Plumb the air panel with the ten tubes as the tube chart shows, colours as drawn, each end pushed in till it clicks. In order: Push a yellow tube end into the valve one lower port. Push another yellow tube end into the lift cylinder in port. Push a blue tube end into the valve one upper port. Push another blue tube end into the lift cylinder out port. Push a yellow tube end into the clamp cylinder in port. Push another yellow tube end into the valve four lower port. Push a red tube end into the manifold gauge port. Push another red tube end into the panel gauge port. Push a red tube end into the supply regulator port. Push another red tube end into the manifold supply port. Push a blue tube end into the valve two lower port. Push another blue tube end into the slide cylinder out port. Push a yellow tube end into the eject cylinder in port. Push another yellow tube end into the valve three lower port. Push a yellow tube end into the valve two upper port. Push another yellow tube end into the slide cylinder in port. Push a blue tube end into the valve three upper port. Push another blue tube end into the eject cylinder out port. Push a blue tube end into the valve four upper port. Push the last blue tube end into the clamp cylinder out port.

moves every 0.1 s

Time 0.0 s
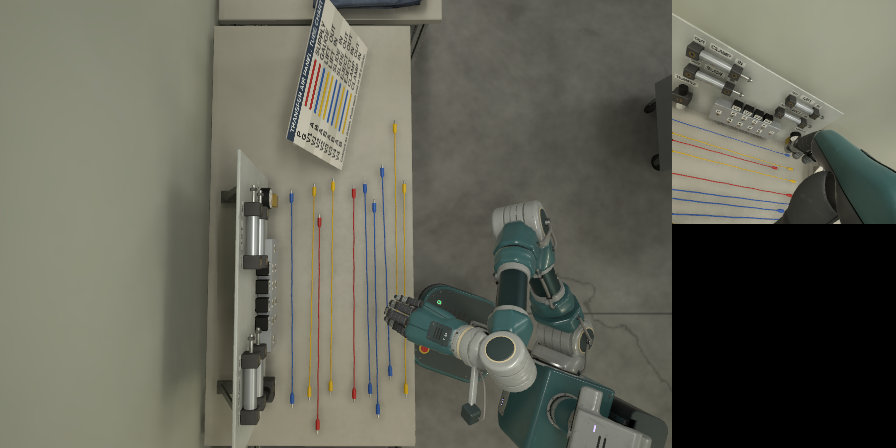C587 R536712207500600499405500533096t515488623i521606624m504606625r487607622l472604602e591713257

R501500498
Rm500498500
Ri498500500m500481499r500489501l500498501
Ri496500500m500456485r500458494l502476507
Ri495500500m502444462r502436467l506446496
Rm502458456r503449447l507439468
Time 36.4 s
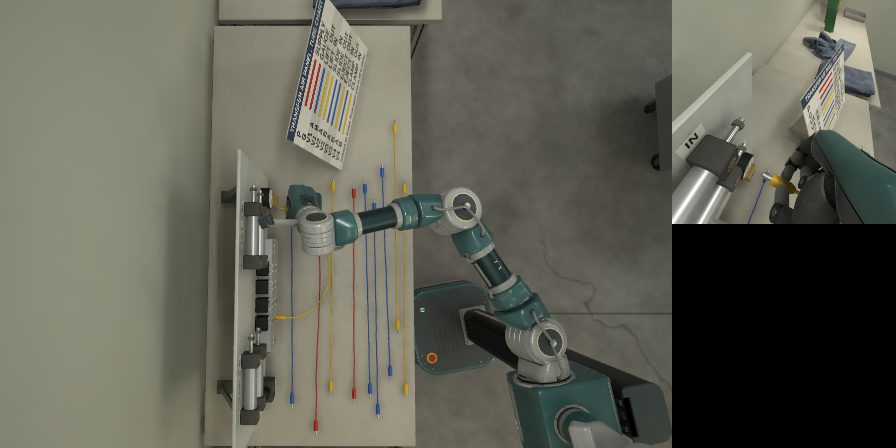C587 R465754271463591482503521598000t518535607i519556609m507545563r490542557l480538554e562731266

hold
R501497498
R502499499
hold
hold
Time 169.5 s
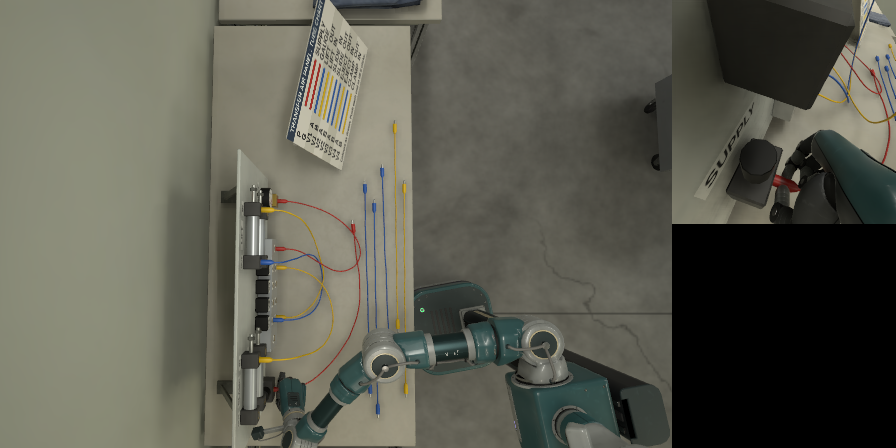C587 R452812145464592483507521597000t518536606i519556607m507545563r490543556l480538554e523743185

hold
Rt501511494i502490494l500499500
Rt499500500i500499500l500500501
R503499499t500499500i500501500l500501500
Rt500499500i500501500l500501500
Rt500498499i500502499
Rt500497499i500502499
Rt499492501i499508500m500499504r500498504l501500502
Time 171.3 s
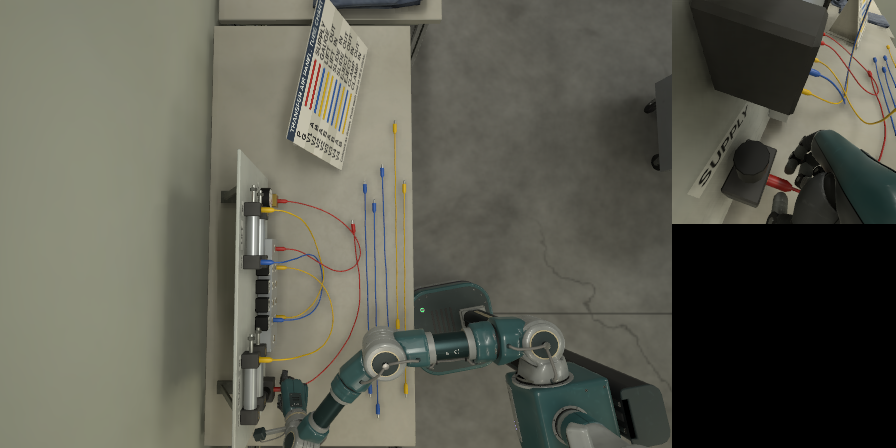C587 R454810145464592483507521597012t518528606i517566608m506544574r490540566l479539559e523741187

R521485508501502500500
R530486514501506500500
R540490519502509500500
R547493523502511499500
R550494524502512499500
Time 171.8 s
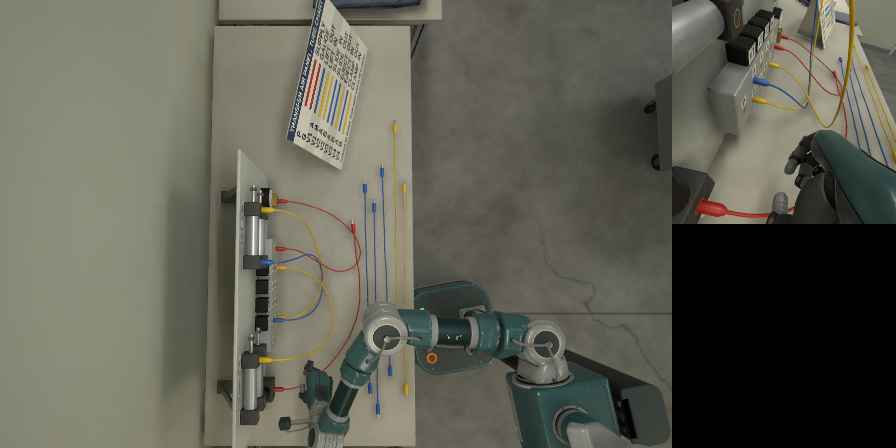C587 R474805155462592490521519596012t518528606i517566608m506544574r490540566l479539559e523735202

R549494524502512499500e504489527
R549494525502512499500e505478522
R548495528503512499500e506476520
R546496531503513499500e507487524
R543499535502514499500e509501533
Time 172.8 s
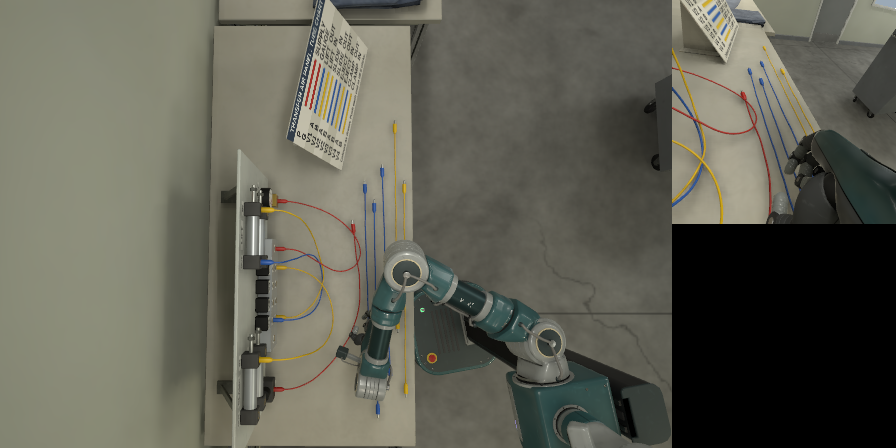C587 R512805197465592516562511577012t518528606i517566608m506544574r490540566l479539559e534730237

R507512552503512499500
R503513552502512499500
R500513552502512498500
R499512552503512499500e522504525
R498511553503513499500e522503523
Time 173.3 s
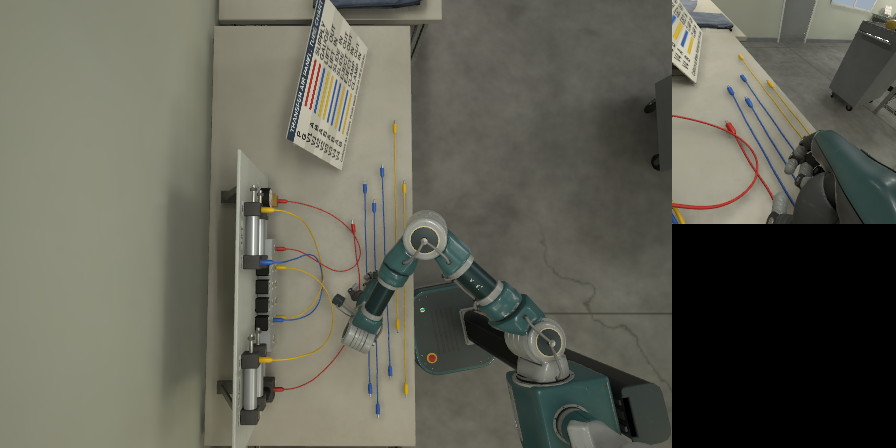C587 R513812226472592526578506562012t518528606i517566608m506544574r490540566l479539559e546733254

R497510553502513499500e520504519
R496509553502514499500
R494507552502515499500
R493506550502516499500
R492506548502517499500
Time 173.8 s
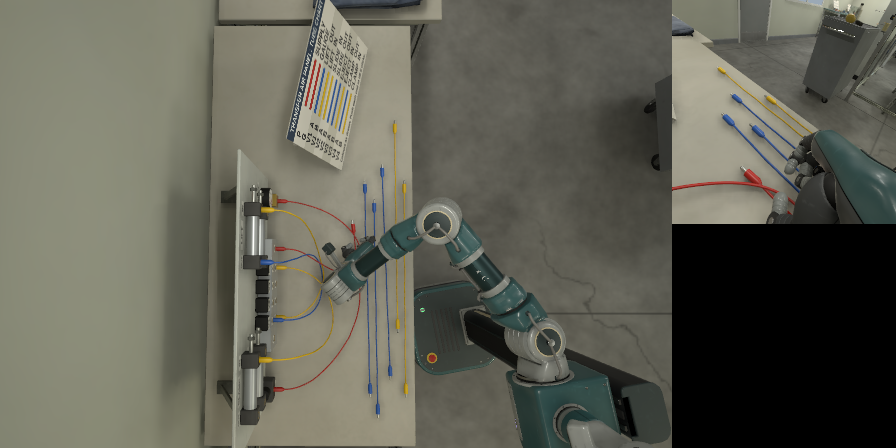C587 R509817255483592535593502537012t518528606i517566608m506544574r490540566l479539559e555736262

R492510539502515499500
R495517526502512499500
R498519513502509499500
R500516504501505500500
R501510499500502500500
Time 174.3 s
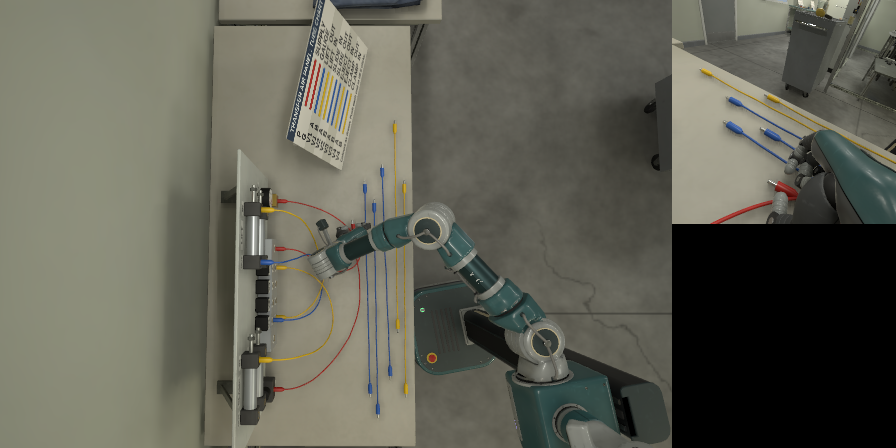C587 R507826266492591540598500520012t518528606i517566608m506544574r490540566l479539559e552740259

R501504499500501500500
hold
R501499499
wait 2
R502500499
R503501498
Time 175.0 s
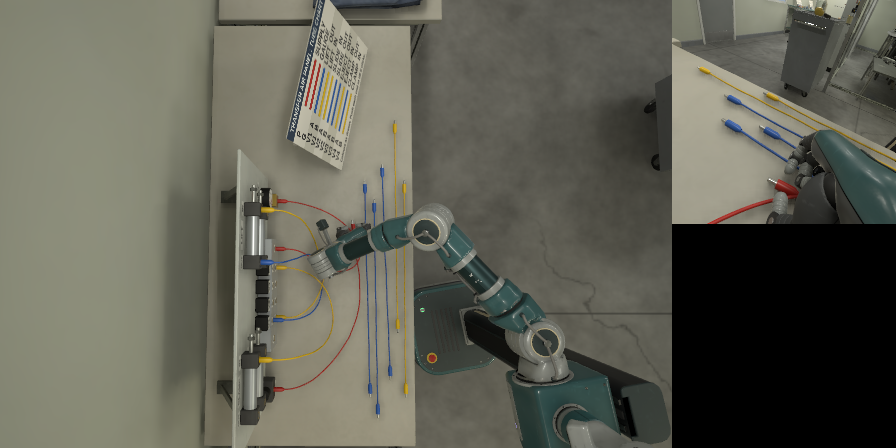C587 R507826266492591540598500520012t518528606i517566608m506544574r490540566l479539559e551741259

R504502497
R505503497
R505504497500501501500
R504504498
R503504498
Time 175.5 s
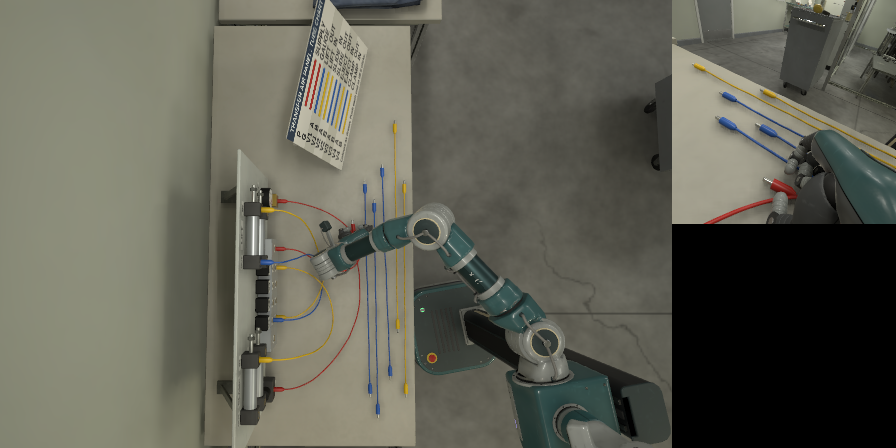C587 R509829265492591540598501519012t518528606i517566608m506544574r490540566l479539559e552742259

R502504498e495500496
R502505498
R501505499
R502505499
R502505499
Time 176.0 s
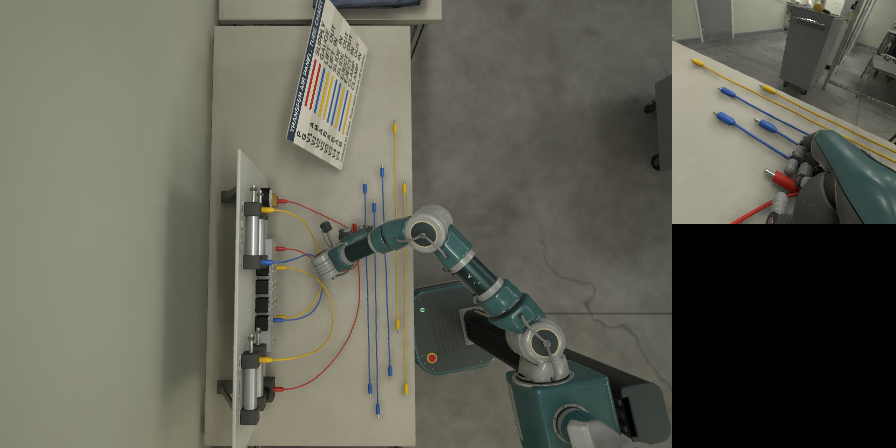C587 R509832264492591540598501519012t519528606i517566608m506544574r490540566l479539559e551742258

R502505499
R501498500t498500501
hold
Rt497500501
hold
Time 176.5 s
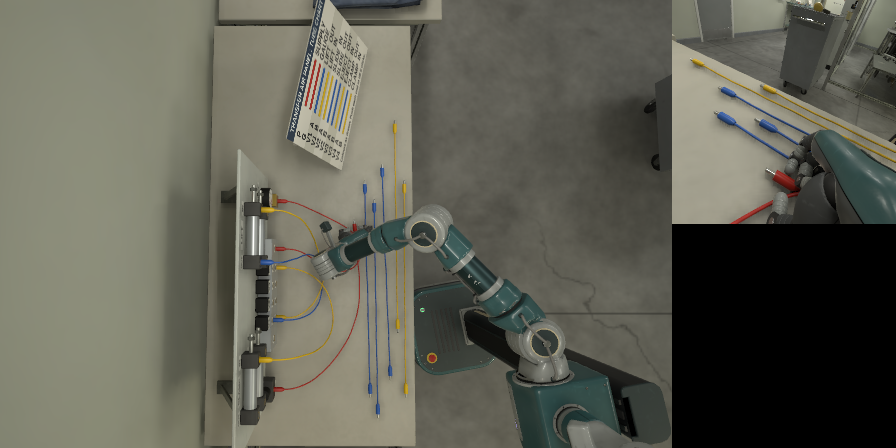C587 R509831265492591540598501519012t517528606i517566608m506544574r490540566l479539559e551742258

hold
R502500499t499500501
Rt499501501i500499500
Rt500505500i501495500
hold
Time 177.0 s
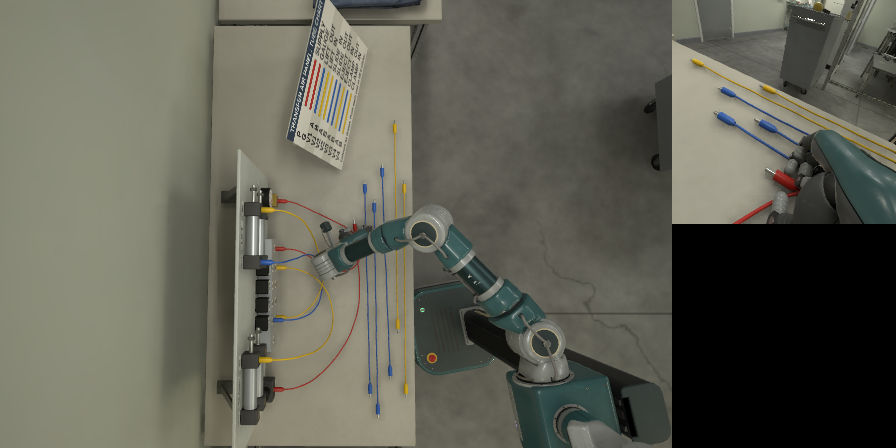C587 R509831264492591540598501519009t518530607i518564608m506544574r490540566l479539559e551742258

Ri501495500
Ri500495500
Ri500495500
Rt499497500i500495500
Ri500495500
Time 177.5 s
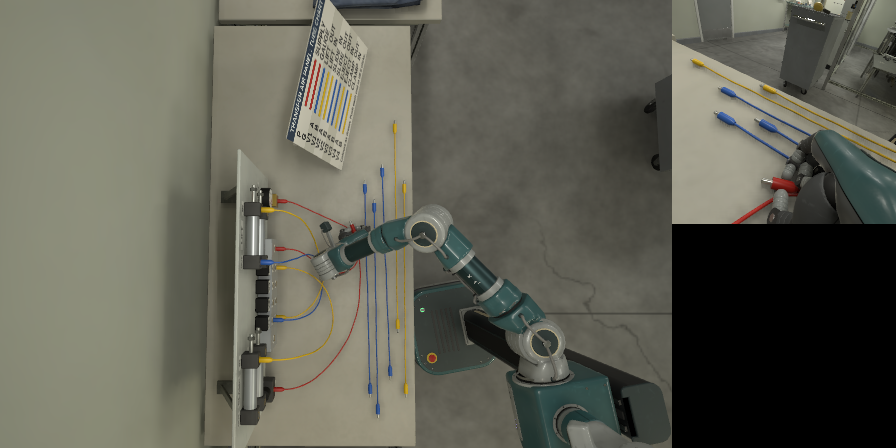C587 R509831264492591540598501519005t518530606i518557608m506544574r490540566l479539559e551742258

Ri500495500
Ri501495499
Rt499501500i500498499
Rt501511496i502491494m500500499r500500498l500501499
Rt502519491i504484488m500500497r500500497l500500498
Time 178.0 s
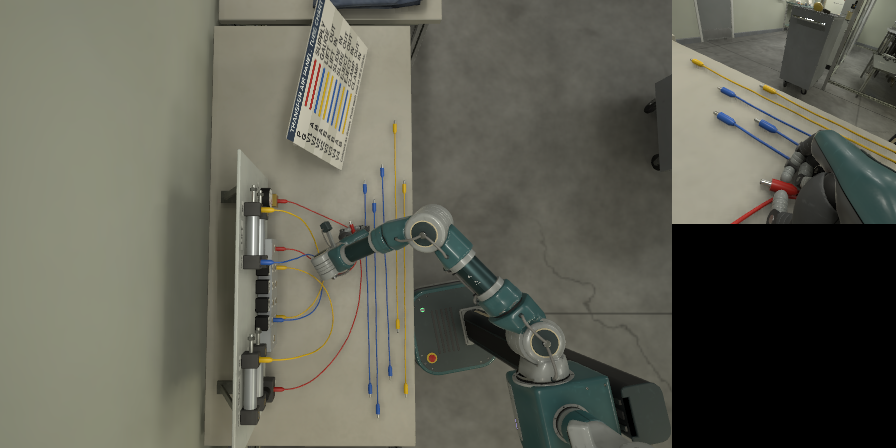C587 R509831264492591540598501519002t519531606i519554607m506543573r490540565l479539559e551742258

Rt502523488i505480485l501500497
Rt501522487i505479485m500500497r500500497l501500497
R502500499t501522486i505478484m500500497r500500497
R502501500t501523486m500500497l500500498
Rt501523485i506477482m500500497r499500497l500500498
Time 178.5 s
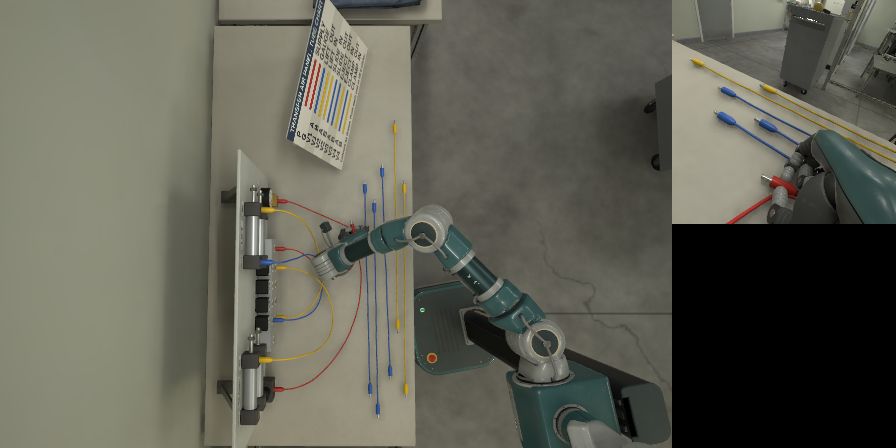C587 R509831264492591540598501519000t520533607i519554609m506544568r490540561l479539555e551742258

hold
Rm500500497r500501497l500501498
hold
Rm500500497r500501498l500501498
R502502500
hold
Rm500501499r500501499l500501499
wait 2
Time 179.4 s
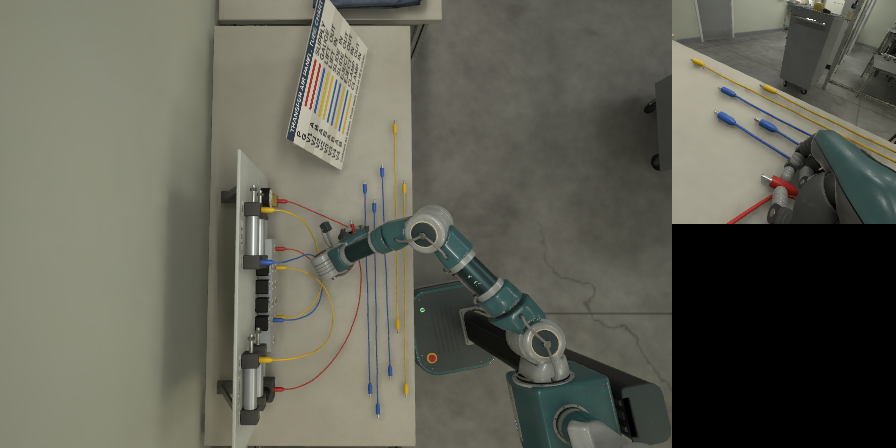C587 R509831264492591540598501519001t520534607i519554609m506545563r490542556l478541551e550742258

Rr499501499l502497503
hold
hold
hold
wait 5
R503495499
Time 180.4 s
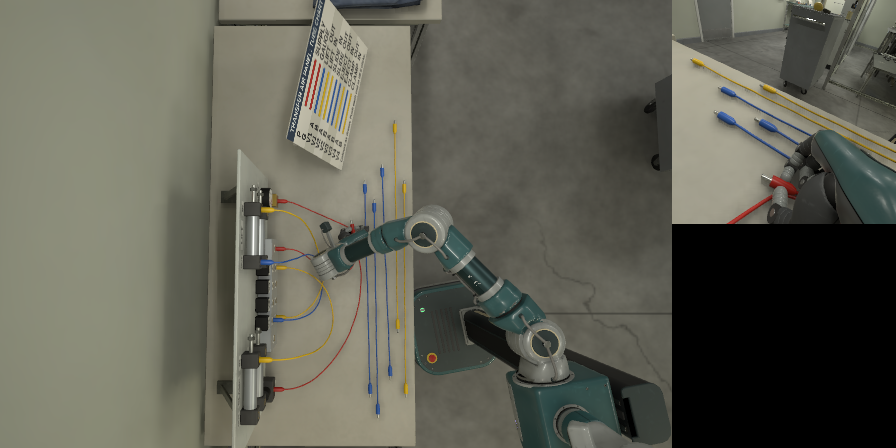C587 R509831264492591540598501519001t520534607i519554609m506545563r490542556l479538554e551742258

R503489498
R504481492500499499500
R507476482500497499500
R512478469500495498500
R516483459501493497500
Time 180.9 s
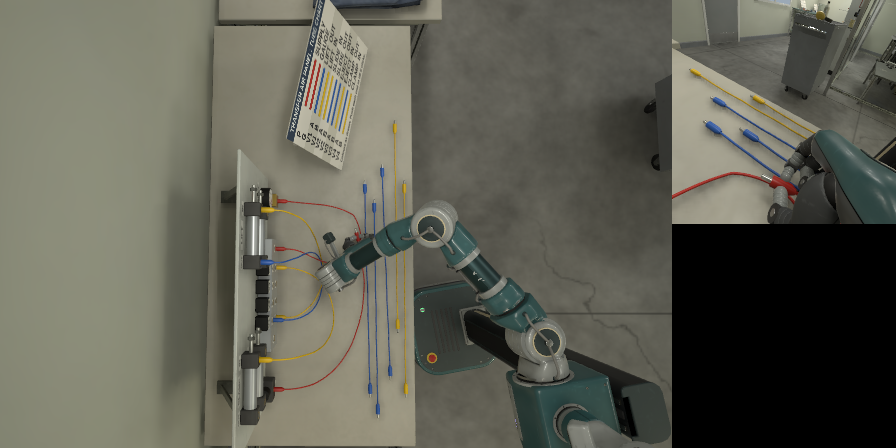C587 R512822257492592539597499523001t520534607i519554609m506545563r490542556l479538554e553738260

R514486454501493497500
R511486452500493497500
R508486451501492496500e481495481
R505486450502490496500e476495476
R503486450503488496500e475495472
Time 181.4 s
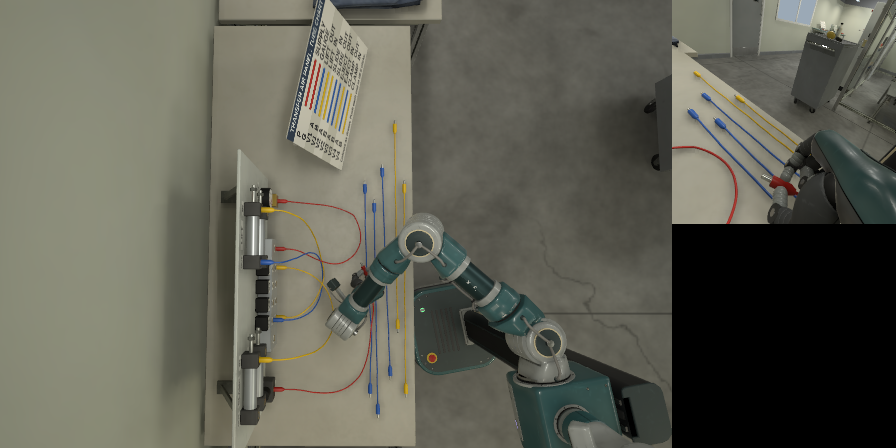C587 R517814229491591540591492541001t520534607i519554609m506545563r490542556l479538554e545736252

R502486450503487495500e474495468
R501485451503487495500e473487461
R500485450502488496500e474484457
R500485450502488497500e476483452
R499485451503488496500e479483450
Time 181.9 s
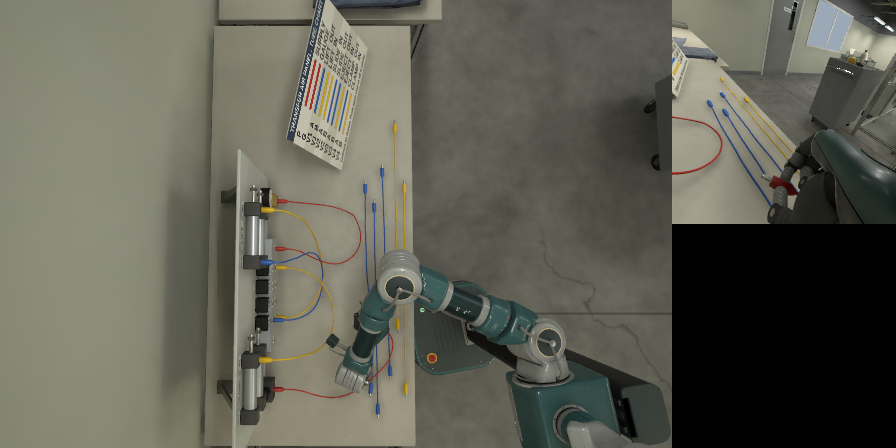C587 R517806202487590542578482560001t520534607i519554609m506545563r490542556l479538554e531729230

R499486452503489496500e483482448
R499485451502489496500e487484447
R500485451502489497500e492481446
R499485451502488497500e495486445
R497486451503487496500e500484443
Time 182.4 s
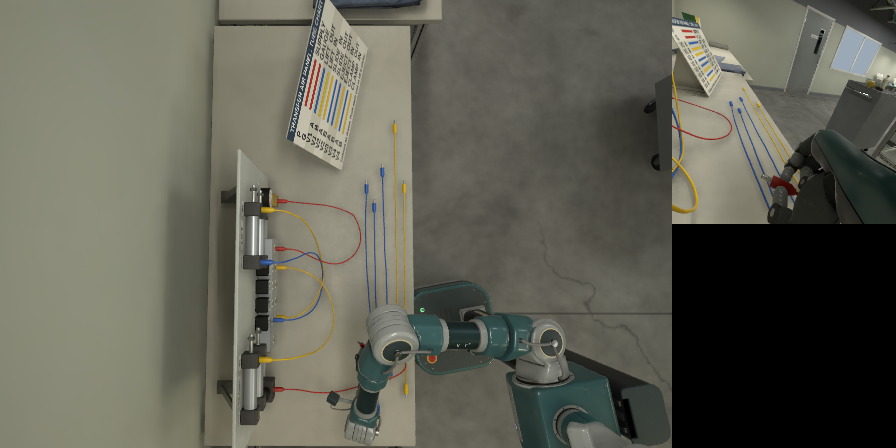C587 R516798176484589544561474575001t520534607i519554609m506545563r490542556l479538554e525720201

R495487452503487496500e502491446
R490488455503485496500e504497453
R484491461504483495500e506499457
R472496473506484495500e507502461
R462502486507486497500e505508469
